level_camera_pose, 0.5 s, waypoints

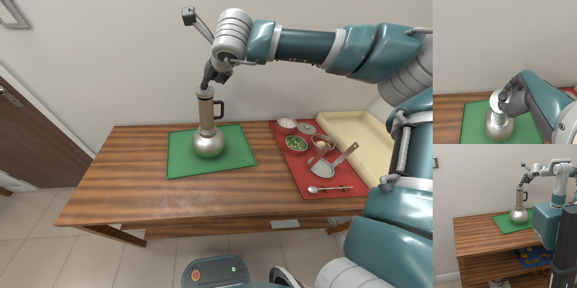R -39 236 481, -48 86 19, 35 -1 94, 8, tips 15 31 123, 16 63 125, 7 44 63, -10 42 56, -22 42 51. Camera 1363, 0 75 66, 100 0 0
R490559370452586519535499594008t500500500i500500500m500500500r500500500l500500500

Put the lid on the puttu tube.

R490565370452586518535499594000t502518494i502482494l501499500
